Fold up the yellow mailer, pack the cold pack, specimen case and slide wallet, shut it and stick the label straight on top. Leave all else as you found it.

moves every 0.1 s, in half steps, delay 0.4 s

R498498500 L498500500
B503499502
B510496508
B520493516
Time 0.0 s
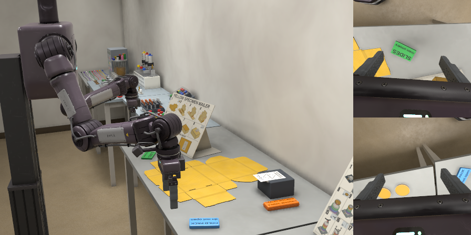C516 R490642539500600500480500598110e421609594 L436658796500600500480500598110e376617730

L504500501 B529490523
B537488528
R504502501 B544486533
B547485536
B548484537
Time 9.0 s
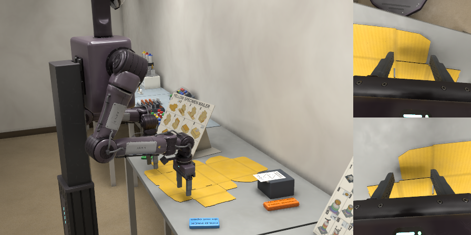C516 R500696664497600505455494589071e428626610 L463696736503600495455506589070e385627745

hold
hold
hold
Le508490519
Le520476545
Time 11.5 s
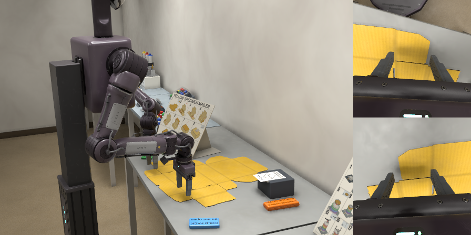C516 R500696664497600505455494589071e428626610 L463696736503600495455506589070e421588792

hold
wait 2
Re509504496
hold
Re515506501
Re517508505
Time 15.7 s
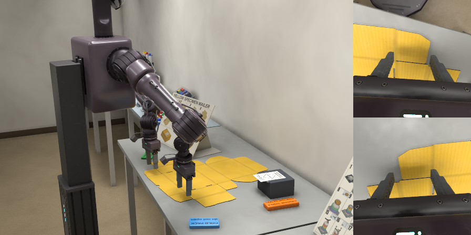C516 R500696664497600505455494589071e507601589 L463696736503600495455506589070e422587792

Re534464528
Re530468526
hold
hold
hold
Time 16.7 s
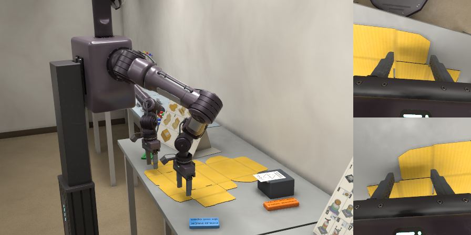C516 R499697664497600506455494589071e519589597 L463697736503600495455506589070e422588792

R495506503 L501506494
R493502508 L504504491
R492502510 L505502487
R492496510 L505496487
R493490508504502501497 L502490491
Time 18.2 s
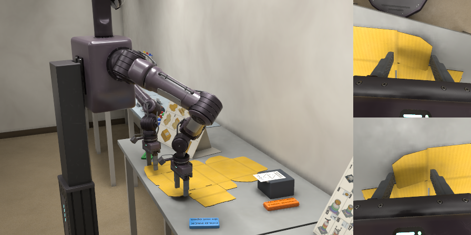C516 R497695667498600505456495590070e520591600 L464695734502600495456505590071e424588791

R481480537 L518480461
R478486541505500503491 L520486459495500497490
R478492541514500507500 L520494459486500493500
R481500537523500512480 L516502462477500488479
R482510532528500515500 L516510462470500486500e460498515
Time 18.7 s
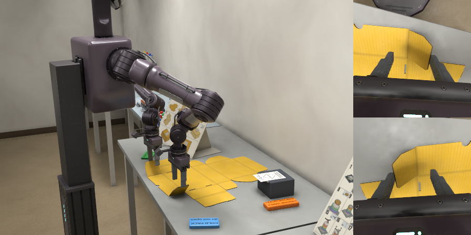C516 R494688672498600504456496590070e522590606 L466688729502600496456504590071e430588790

R484520530530500516483 L514520468468500486487e454498516
R487528523530500516500 L509528476468500486500
R490532519530500516493 L508530480468500484494
R493538514530500514500 L505538487470500486500
R487524523532500514500 L511522475472500485500
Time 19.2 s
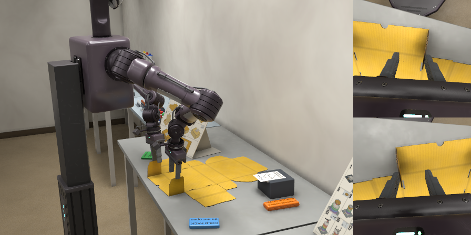C516 R489684682490597520457478587037e521590602 L471684719510597480457522587036e426587791

R486524519522500510500 L507524476481500488500
R486530519511500504500 L507530476488500492500
R487536517504500501500 L506536480
R492532512e501516522 L505532487
R498498502 L501498496
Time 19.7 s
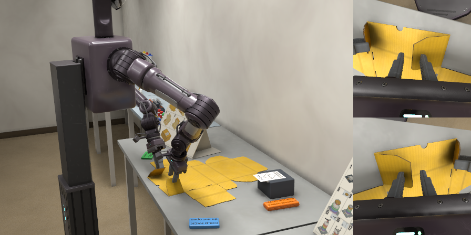C516 R487692688478588543461452578030e515593593 L474692714521588457462548579030e417591792

R503458493500500500503 L497458505502498502503
R505440485491502496500 L492440512509498504500e500464518
R508438480484500491508 L487438517516500509507
R516436478482500492500 L490436529518500508500
R532436475484500493505 L498436541514500507513
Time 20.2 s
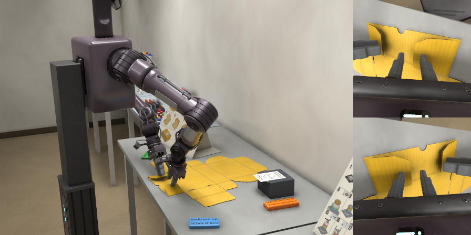C516 R486692689478587544461451578030e515595595 L475692712522587457461549578030e417593791

R554456474486500493500 L512456559512500508500
R575480476486500493506e516470507 L525480572514500507505
R588498481487500495500e517474513 L537498580514500507500
R592508489489500494505e517482521 L546508580511502506506
R590520499489500494500 L554520572511502506500
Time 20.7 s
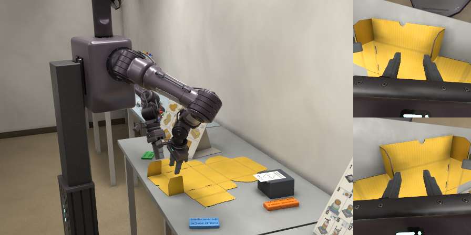C516 R496677683485594531458466584049e519586593 L475678724515594469458534584048e418583795

R586530511486500493505 L560530563513500505505
R586534519486500493500 L565534558513500505500e567508478
R586536521488500492506 L565536558514500507505e570508473
R584536519488500492500 L565536558514500507500e571512467
R584536519488500492505 L565536556513500505505e570512463
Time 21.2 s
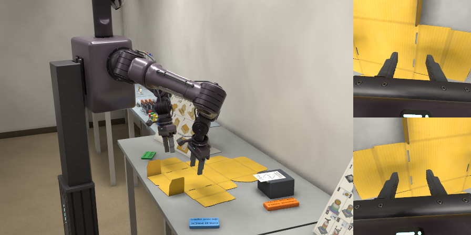C516 R518681682490597520457477587059e524582600 L488681742510597479457523587059e426581794

R586536519488500492500 L565536556513500505500e572512454
R577534516489500494500 L562534552511498504500e569512451
R547518511493500495500 L537520531507498503500e544510464
R515504503 L513504512504500499500
hold
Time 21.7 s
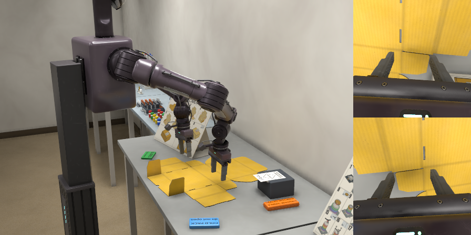C516 R542692688495600509456490589070e527585620 L507692758504600491456510589069e444583785

L493496497
hold
hold
L500500500
R500502500 L500500500
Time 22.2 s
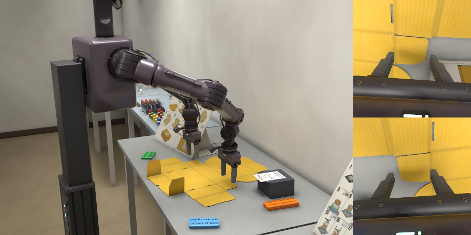C516 R548694689497600506456494589070e526586626 L512694762503600494456506590069e449584781

hold
L498500498
hold
hold
hold
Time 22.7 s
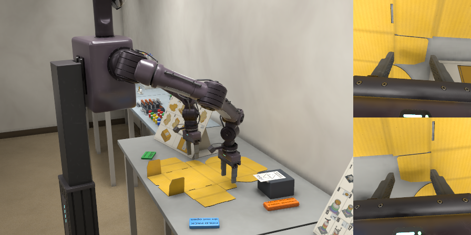C516 R549695689497600506456494589070e526586626 L513695762503600494456506590069e449585781

R496520499 L496518499500500502500
R494540499 L492536500
R495540497 L492540500
R498528498 L496528499
R496514501 L499516494
R493504506 L501504494
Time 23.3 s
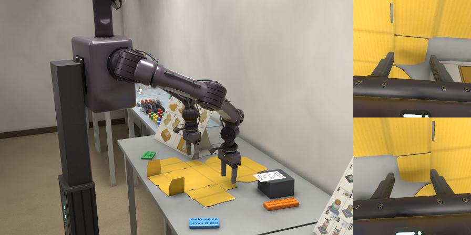C516 R548699689497600506456494589070e525589628 L512699762502600494456506590069e450587779

R493502508 L502500491
R492502510 L504500489
R492496510 L502494491
R492490510 L501488494
R495484505 L499482496
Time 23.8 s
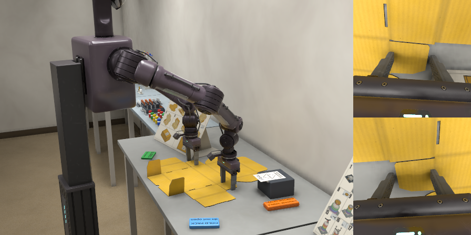C516 R548703689498600505456495589070e524591631 L512703762502600495456505590070e451589776

R495478503 L501478494
R495474503 L502476491
R493474508 L502474489
R494474509 L504472489
R492470512 L505472487
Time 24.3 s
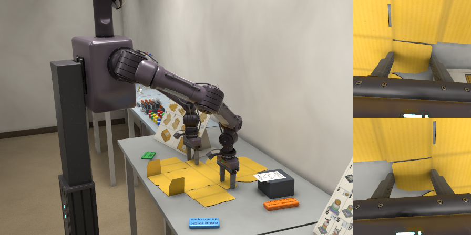C516 R548701691498600505456495590070e524590630 L512701761502600495456505590070e451588777

R491468516e506484511 L506470482
R488468521 L508468478
R485470526 L511470473
R481474528 L514474468e517486492
R479478535 L517478464
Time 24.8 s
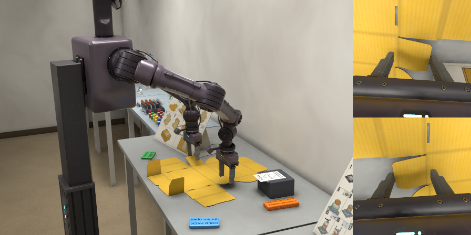C516 R547694693498600505456495590070e526587629 L513694759502600495456505590070e451585779

R478486539505498503490 L518486459496500499491
R478492539511498506500 L518492459489500494500
R479500535520500510479 L517500464479500488480
R480508533528500515500 L515508466472500485500
R482518530530500516472 L512518471470502486478
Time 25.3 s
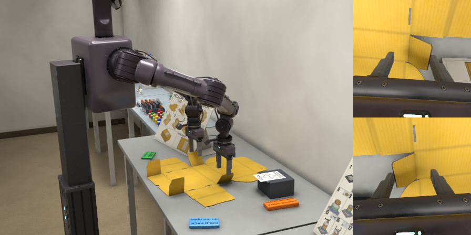C516 R543687699498600504456495589071e527584633 L517687752502600496455505589070e455582777

R485528526530500518500 L509526476468502486500
R488532519530500516492 L508530480470500486493
R492538512528500515500 L505538485473498487500
R487522523530500514500e489522488 L511524475470500486500
R484522520522500508500 L507522474479500488500
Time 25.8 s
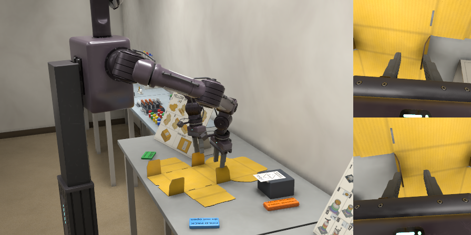C516 R538684709487596526457471586037e526587627 L521684743513596474458529586037e449585780

R483528516511500504500 L505528474490500492500
R487534515504500501500 L506534478
R492532512 L505530487
R496498503 L500498498
R501458494500500500503 L495460505502500500503e496474519
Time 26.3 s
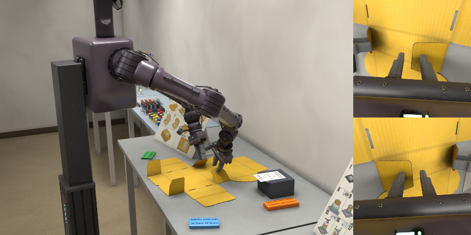C516 R536693713478587544461451578030e523594625 L524693738521587456461549578030e446593779

R505438485491500496500 L490440512509500504500e499462525
R506436478484500491509 L487436517516500509509e504460520
R508434470481500490500 L479432525518500508500
R509434453484500491508 L466432534516500509506
R500454433484500493500 L445454540514500509500
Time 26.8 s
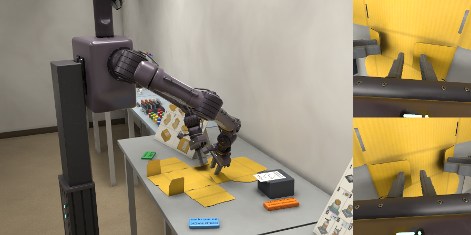C516 R536692714478587544461451578030e523592624 L524692737522587457461548578030e446590780

R489480410485500495507e503476446 L423480543514500507506
R485494399487500495500e497480437 L409496546514500507500
R484502397486500493506e493482438 L408502548514500507506
R487518400484500493500e489490447 L414516547514500507500
R490532406484500493506e489494459 L418532548514500509506
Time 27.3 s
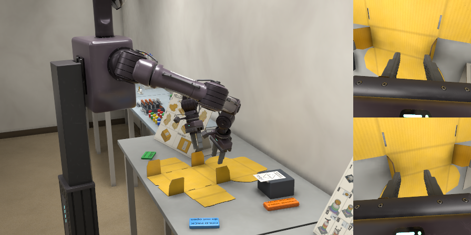C516 R537677701485595529458468585051e527583613 L515677746514595471458532585051e438581789

R494546411486500493500 L424546549514500509500
R496556415486500493506 L428556548514500507507
R496560413484500493500 L428560548514502507500e478508503
R495554419486500493500 L432556545514500507500e484506501
R498532449493500495500 L459532527509500504500
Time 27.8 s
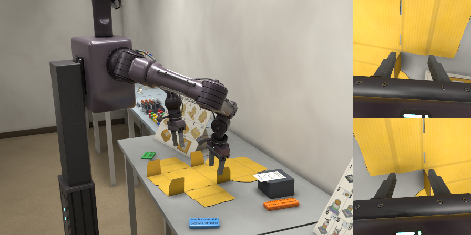C516 R534683672493599515456484588064e523580597 L489683761507599485456516588063e424579795

R498510482 L485510507
L498500498
hold
hold
hold
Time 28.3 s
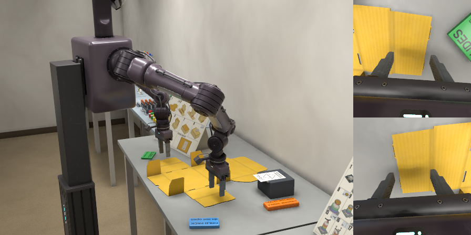C516 R533694656497600506456494589070e520582592 L477694770502600494456506589070e419580796

L498496498
R498496500 L497496496
hold
hold
R498500498
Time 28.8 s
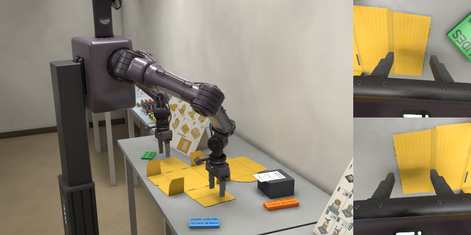C516 R533695656497600506456494589070e520582592 L477694770502600494456506589070e419580796

hold
R498512498 L496512499
R497534496 L496534499502500498500
R497544496498498500500 L498544500
R498536500 L498538500
R498522502 L500524498
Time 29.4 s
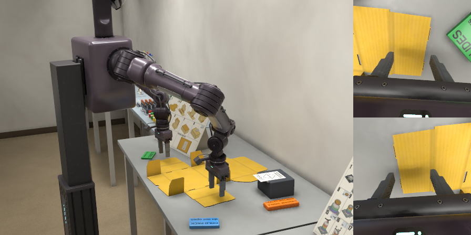C516 R533695656497600506456494589070e520583593 L476695770502600494456506589070e419581795

R496510503 L501510496
R495502505 L502502491
R492502510 L504502489
R492498510 L505498487
R493492508 L504492489
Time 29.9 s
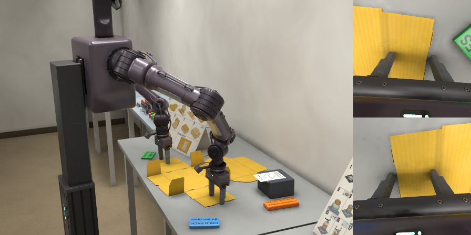C516 R533703657498600505455495589070e520587596 L476703769503600496455505589071e421585794

R496486503 L499486496
R496480503502500500500 L499478496
R495476503 L499476494
R495474505 L500476492
R495474507 L504474491
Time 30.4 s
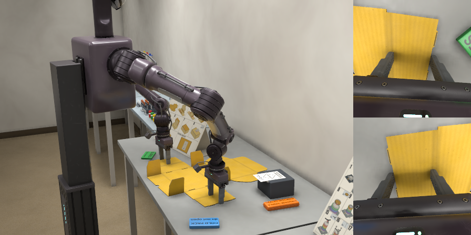C516 R532702658497600505455495589070e520587597 L477702768503600495456505589071e421585794

R494472509e507486503 L508470488
R491468514 L509468484
R490468520 L510468480
R485468526 L511468475e513488501
R482468530 L514468468498500498500
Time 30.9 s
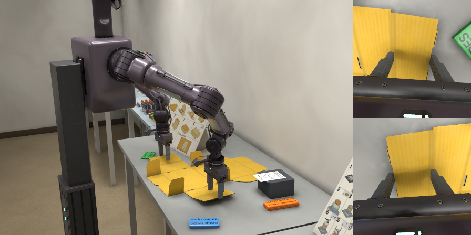C516 R532696659498600504455495589070e521584595 L477696767503600496455505589071e420582795

R479472537 L516474462
R478480539 L520480459
R478486539507500503490 L520486459493500495490
R480492539516500509500 L518492459484500491500
R481500535525500513480 L517500464475502489479
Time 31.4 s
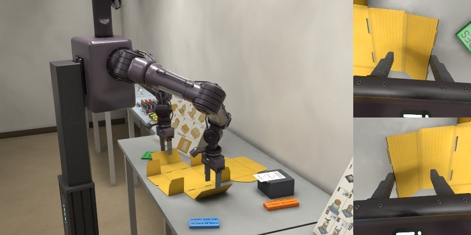C516 R529687665498600504455495589071e523582597 L480687761503600496455505589071e422580795

R482510532530500514500 L515508466471502488500
R485520528530500516486 L514520468468500486475
R486530521530500516500 L511530473468500484500
R489536517530500516494 L508536480470500484494
R489538517530500516500e487516486 L506538482470500484500
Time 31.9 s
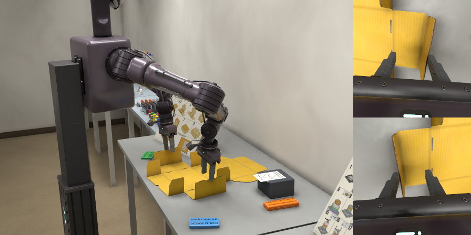C516 R524683674492598518456480588050e522582596 L485683752509598483456519588050e421580795

R488526523527500511500 L510526480475500487500
R484528520515500505500 L506528478486498493500e512516491
R485534517 L506534478
R489538515 L506538482498500498500
hold
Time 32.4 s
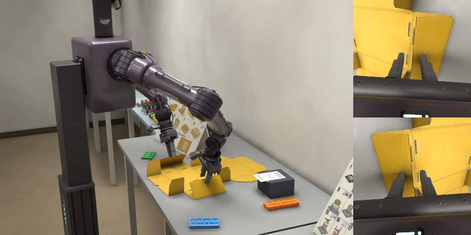C516 R522691680479588542461453579030e518587591 L488691746521588457461547579030e416585794

R499486496 L496486501
R507460484498500498500 L491460514504500501500
R511456473491500496500 L485456526511500504500
R512462469482500492515 L483462528518500508514
R513466475473500487500 L487466523528500515500
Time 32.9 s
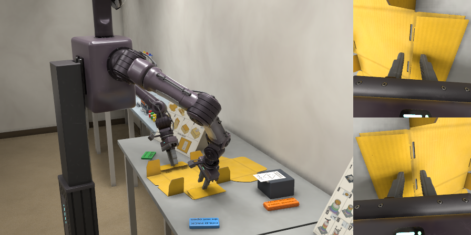C516 R520695682478587544461451578030e518590594 L489695744522587455461550577030e418588793

R510476481470500484535 L492476518530500516534
R506494489474500485500 L494494511525500513500
R503508493477500488540 L495508505523500512540
R501512494477500488536e519504549 L495512503523500512533
R497518496480500490540 L496518501521500512540e552510483
